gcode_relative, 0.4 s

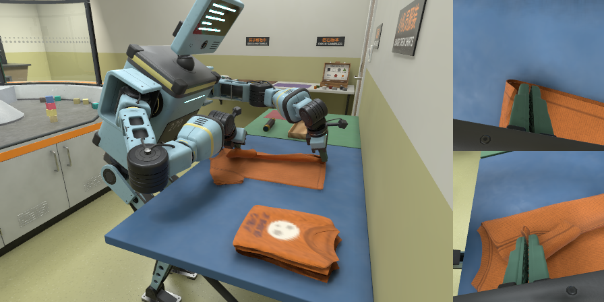R 367 -25 73, 1 78 -62, 100 1 2, 4. L 691 48 41, 26 37 -89, 2 -92 -38, 2. Base. Camera 705 -1007 439, -34 87 -35, 93 36 0

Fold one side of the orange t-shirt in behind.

T1 G91 G1 X-0.4 Y-10.1 Z-24.6 A2.4 B0.1 C0.0 S5.9
T2 G91 G1 X-0.1 Y-7.4 Z-8.5 A2.6 B-0.3 C0.0 S5.5
